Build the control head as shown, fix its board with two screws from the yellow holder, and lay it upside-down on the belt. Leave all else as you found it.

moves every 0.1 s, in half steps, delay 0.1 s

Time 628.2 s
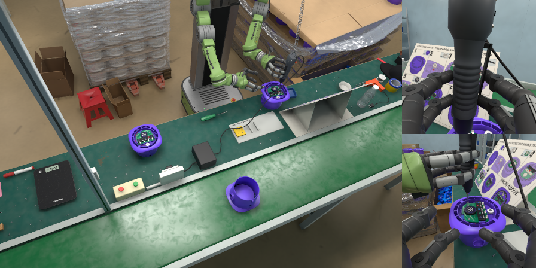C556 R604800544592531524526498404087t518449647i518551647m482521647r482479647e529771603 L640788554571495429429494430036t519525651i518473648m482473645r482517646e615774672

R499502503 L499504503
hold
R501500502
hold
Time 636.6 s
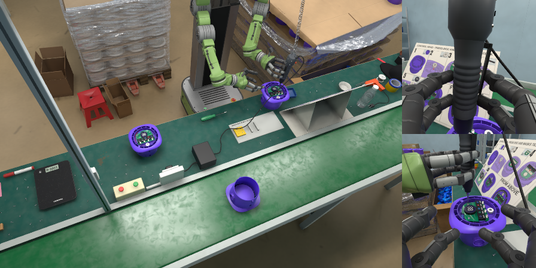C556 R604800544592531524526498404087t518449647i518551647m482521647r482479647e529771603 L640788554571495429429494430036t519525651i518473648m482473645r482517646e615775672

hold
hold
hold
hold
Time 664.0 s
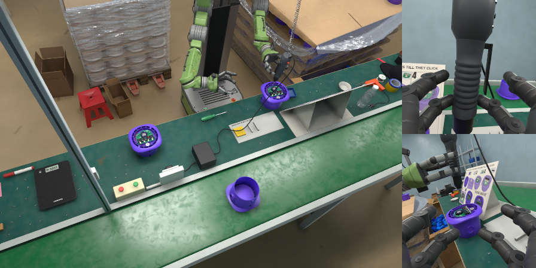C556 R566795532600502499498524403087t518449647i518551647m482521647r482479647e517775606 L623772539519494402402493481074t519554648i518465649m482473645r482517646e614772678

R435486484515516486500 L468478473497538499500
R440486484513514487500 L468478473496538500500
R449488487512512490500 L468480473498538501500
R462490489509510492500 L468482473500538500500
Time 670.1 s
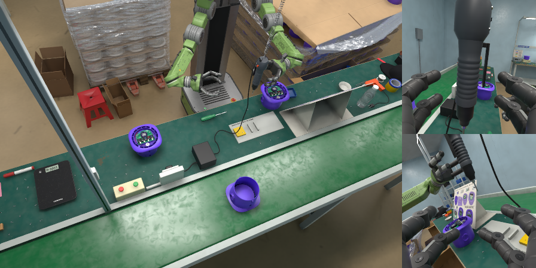C556 R548791526598490484489539408087t518449647i518551647m482521647r482479647e513775605 L598757517420493440440495580077t519546647i518454647m482454647r482546646e625762629

L581512567506504487500
L575524566512506474500
L559534555519510459500
L543544546525512451500e519480497
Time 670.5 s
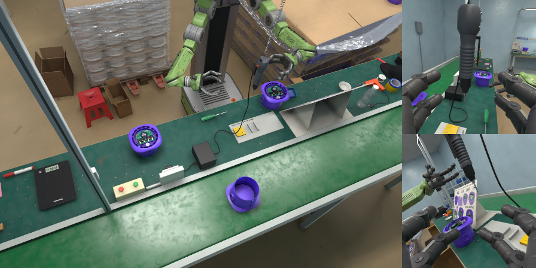C556 R548791526598490484489539408087t518449647i518551647m482521647r482479647e513775605 L615760530419503441441498581077t519546647i518454647m482454647r482546646e630762636

Re500500500 L537548543528512447500e513488491
L534548542528512444500e507488488
L533546541528512444500e501480487
Re499496498 L532548539527512445500e499486484
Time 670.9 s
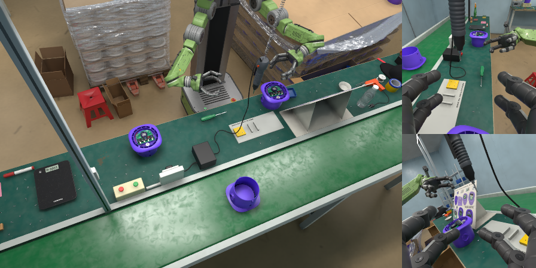C556 R548791526598491484489539408087t518449647i518551647m482521647r482479647e513774605 L624773541426549454449504586077t519546647i518454647m482454647r482546646e633758635

Re499496498 L532548539527512445500e495494484
L532550539528512444500e487492487
L530550540528512444500e481490489
L529550538528510444500e477496491
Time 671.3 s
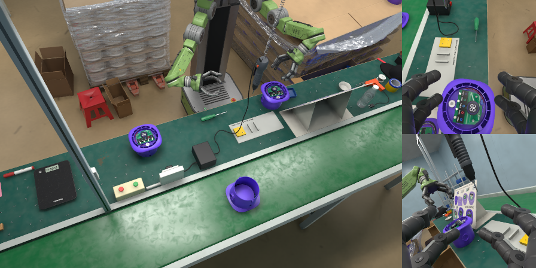C556 R548791526598490484489539409087t518449647i518551647m482521647r482479647e513774605 L631783548446578470457506590077t519546647i518454647m482454647r482546646e632757633

L529552538528510444500e476506492
Re500502500 L527552535527512445500e473510491
L517558515525510451500
L504560491521508458500
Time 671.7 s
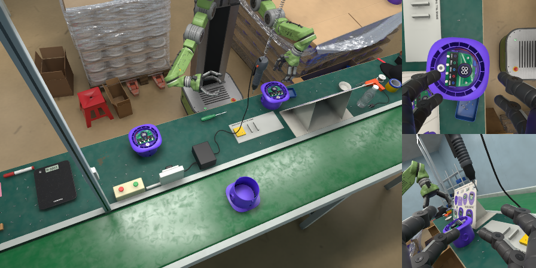C556 R548791526598490484489539408087t518449647i518551647m482521647r482479647e513774605 L639797557485599492467502595077t519546647i518454647m482454647r482546646e625759631

L490552469512506474500
L481538455
L479528456
L481520467
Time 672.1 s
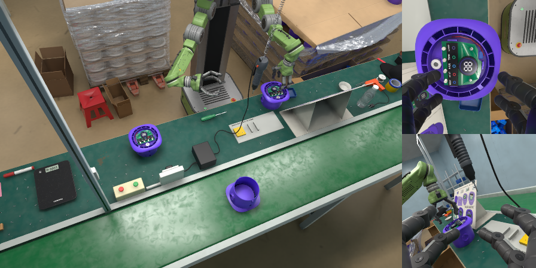C556 R548791526598491484489539409087t518449647i518551647m482521647r482479647e513774605 L637808549500600501471499596077t519546647i518454647m482454647r482546646e622762622

L489510483
hold
hold
hold
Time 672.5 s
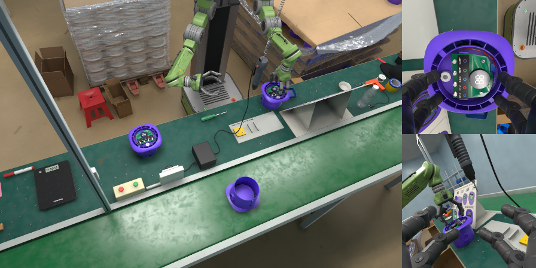C556 R548791526598490484489539408087t518449647i518551647m482521647r482479647e513774605 L635810546500600500471500596077t519546647i518454647m482454647r482546646e622763620

L501498502500500500500r500501500
Lt500509500i500492499m500491500r500509500
Lt500528497i500473497m500472497r500528497
Lt500542490i500455489m500454489r500545489
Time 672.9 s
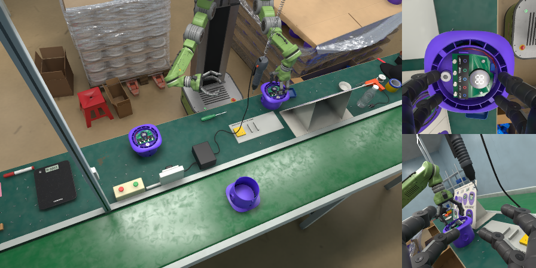C556 R548791526598490484489539408087t518449647i518551647m482521647r482479647e513774605 L635810546500600500471500596085t519551647i518450647m482450647r482550647e622763620

Lt500544481i500453482m500453482r500547482
Li500468483
Lt500515489
hold
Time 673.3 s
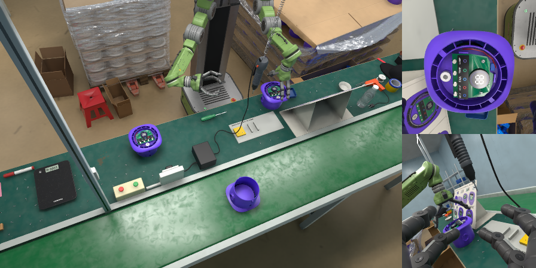C556 R548791526598490484489539408087t518449647i518551647m482521647r482479647e513774605 L635809546500600500471500596126t519592635i518403633m482403633r482597633e622763620

Lm500498498
hold
Re498486494 L500502504
L502522503
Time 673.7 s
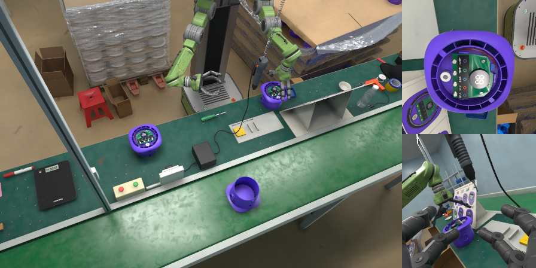C556 R548791526598490484489539408087t518449647i518551647m482521647r482479647e513773605 L635810546500600500471500596126t519602627i518400630m482398629r482601630e622762621

L502544503
L502552503
L501546502
L501536502
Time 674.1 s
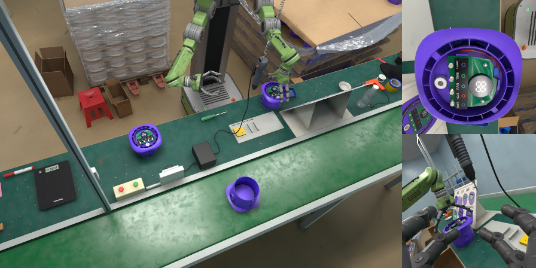C556 R548791526598490484489539408087t518449647i518551647m482521647r482479647e512772604 L636819546500600501471500596126t519602627i518400630m482398629r482601630e622767621

L499526503
L499512503
L499502503
hold
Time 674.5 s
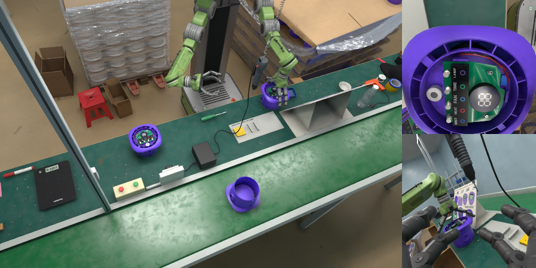C556 R548791526598490484489539408087t518449647i518551647m482521647r482479647e512772605 L636823546500600500471500596126t519602627i518400630m482398629r482601630e622769622

hold
Lt500497502i500503502m500503502r500497502
Lt500494504i500506503m500506503r500494503
Lm500506504r500494504
Lt500496504i500506503m500506503r500494503
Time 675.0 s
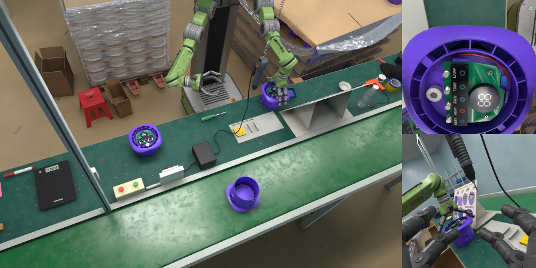C556 R548791526598490484489539408087t518449647i518551647m482521647r482479647e512772604 L635824546500600500471500596126t519597630i518406633m482404633r482595633e622769622

Lt500496504i500505504m500505503r500495503
Lt500496504i500506504m500505503r500495503
Lt500494505i500505504m500505504r500495504
Lt500494505i500506504m500505504r500495504
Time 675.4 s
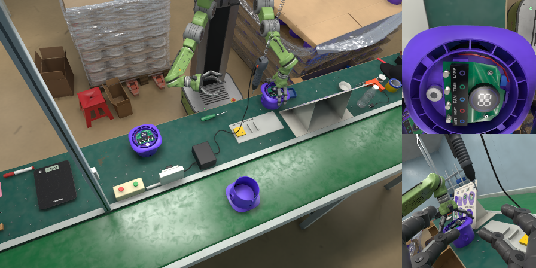C556 R548791526598490484489539408087t518449647i518551647m482521647r482479647e512772604 L635824546500600500471500596126t519592635i518411637m482409636r482590636e622769622

Lt500494504i500501500m500505504r500495504
Lt500494504i500500499m500506504r500494504
Lt500494504i500499499m500501500r500499500
Lt500494503i500511506m500512506r500488506
Lt500480507i500535512m500535511r500466511
